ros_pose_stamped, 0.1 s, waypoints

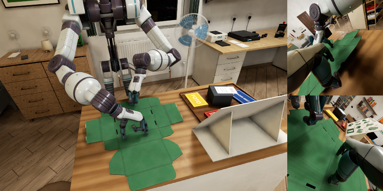R 809 25 22, 17 0 -99, 2 100 0, 62, tips 19 1 153, 19 114 154, 9 54 91. L 610 66 65, 7 -4 -100, -90 43 -8, 29, tips 25 -24 134, 25 -91 135, 9 -54 93. Base. Camera 1359 -30 640, -80 16 -57, 23 97 -5
right_pose: {position: {x: 0.8092, y: 0.0247, z: 0.0215}, orientation: {x: 0.008, y: 0.996, z: 0.001, w: 0.083}}
right_gripper: {position: 0.0623}
right_thumb: {thumb_x: 0.0186, thumb_y: 0.0012, thumb_z: 0.1528}
right_index: {index_x: 0.0190, index_y: 0.1136, index_z: 0.1544}
right_middle: {middle_x: 0.0087, middle_y: 0.0541, middle_z: 0.0911}
left_pose: {position: {x: 0.6096, y: 0.0663, z: 0.0652}, orientation: {x: -0.531, y: 0.846, z: -0.037, w: 0.019}}
left_gripper: {position: 0.0288}
left_thumb: {thumb_x: 0.0245, thumb_y: -0.0238, thumb_z: 0.1335}
left_index: {index_x: 0.0248, index_y: -0.0914, index_z: 0.1350}
left_middle: {middle_x: 0.0085, middle_y: -0.0545, middle_z: 0.0930}
base: {forward: 0.0000, left: 0.0000, turn_left: 0.000}

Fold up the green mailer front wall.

right_pose: {position: {x: 0.8097, y: 0.0223, z: 0.0007}, orientation: {x: 0.007, y: 0.997, z: 0.001, w: 0.075}}
right_gripper: {position: 0.0642}
right_thumb: {thumb_x: 0.0211, thumb_y: 0.0008, thumb_z: 0.1531}
right_index: {index_x: 0.0209, index_y: 0.1150, index_z: 0.1547}
right_middle: {middle_x: 0.0087, middle_y: 0.0541, middle_z: 0.0907}
left_pose: {position: {x: 0.6371, y: 0.0666, z: 0.1063}, orientation: {x: -0.528, y: 0.848, z: -0.040, w: 0.020}}
left_gripper: {position: 0.0252}
left_thumb: {thumb_x: 0.0213, thumb_y: -0.0275, thumb_z: 0.1314}
left_index: {index_x: 0.0246, index_y: -0.0914, index_z: 0.1348}
left_middle: {middle_x: 0.0085, middle_y: -0.0545, middle_z: 0.0934}
base: {forward: -0.0004, left: 0.0002, turn_left: -0.001}
